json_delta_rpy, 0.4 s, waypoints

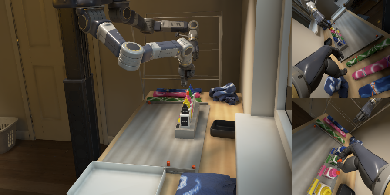R 467 -26 210, -1 -1 -100, 0 100 -1, 4, tips 15 36 124, 23 56 126, 6 55 125, -10 43 56, -22 42 51. L 464 349 227, 1 0 -100, 1 100 0, 37, tips 15 -21 124, 24 -73 125, 6 -73 125, -10 -40 66, -21 -39 59. Base. Camera 652 -1601 674, -22 92 -32, 97 22 -5

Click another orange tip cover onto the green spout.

{"right": {"position": {"x": 24.8, "y": 40.3, "z": -12.2}, "rotation": {"roll": 0.2, "pitch": -0.3, "yaw": -0.1}, "grip": 0.00, "thumb": {"thumb_x": 0.7, "thumb_y": 8.8, "thumb_z": -2.5}, "index": {"index_x": -1.3, "index_y": -5.9, "index_z": -2.2}, "middle": {"middle_x": -0.3, "middle_y": -4.2, "middle_z": -1.9}, "ring": {"ring_x": -0.1, "ring_y": -0.6, "ring_z": 0.3}, "little": {"little_x": 0.3, "little_y": 0.0, "little_z": -0.2}}, "left": {"position": {"x": -0.2, "y": 0.6, "z": -0.5}, "thumb": {"thumb_x": -0.1, "thumb_y": -0.1, "thumb_z": 0.0}, "index": {"index_x": 0.0, "index_y": 0.4, "index_z": 0.1}, "middle": {"middle_x": 0.0, "middle_y": -0.1, "middle_z": 0.0}, "ring": {"ring_x": -0.1, "ring_y": 0.0, "ring_z": -0.3}, "little": {"little_x": 0.1, "little_y": -0.5, "little_z": 0.3}}}
